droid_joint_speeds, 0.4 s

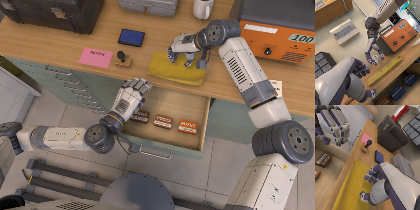R joints 71 28 -67 70 95 -69 -45, 636 -86 224, 0 1 -100, 20 98 1, 34, tips 15 23 125, 21 71 125, 4 71 125, -13 72 122, -28 73 109. L joints 31 34 -72 128 -35 -65 73, 484 8 222, 67 -22 -71, -67 23 -71, 46, tips 15 -16 125, 21 -77 126, 4 -77 125, -13 -77 122, -28 -79 109. Torso joints 663. Base. Camera 225 -125 890, 32 11 -94, 23 -97 -4

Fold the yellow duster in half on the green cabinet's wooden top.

[0.02, 0.22, -0.12, 0.31, -0.31, 0.30, 0.83, 0.74, 0.000, 0.010, -0.003, 0.000, -0.006, 0.000, 0.000, -0.007, 0.000, 0.000, 0.000, 0.000, 0.000, 0.000, 0.000, 0.65, 0.21, 0.01, -0.26, 1.35, 0.60, -0.43, 0.55, 0.000, -0.002, 0.000, 0.000, 0.000, 0.000, 0.000, 0.000, 0.000, 0.000, 0.000, 0.000, 0.000, 0.000, 0.000, -0.002, 0.000, 0.000, 0.000]
